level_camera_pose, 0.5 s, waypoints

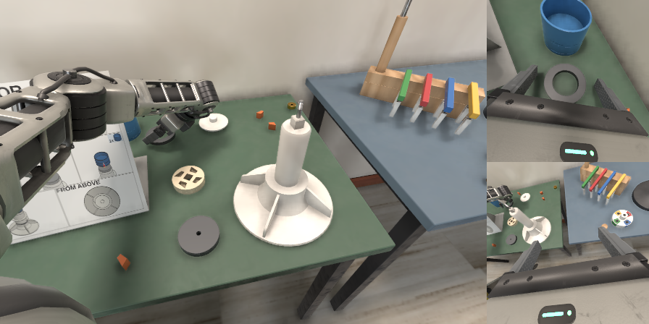R 418 92 152, -22 65 73, 96 0 28, 110. L -248 428 571, -74 63 24, 31 0 95, 110. Base. Head 23 45. Camera 460, 0 71 71, 100 0 0
R604523288478565573596500528110 L438607393426563524531500595110 B500500500 E500500

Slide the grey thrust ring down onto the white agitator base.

L437611393426563524531500595110
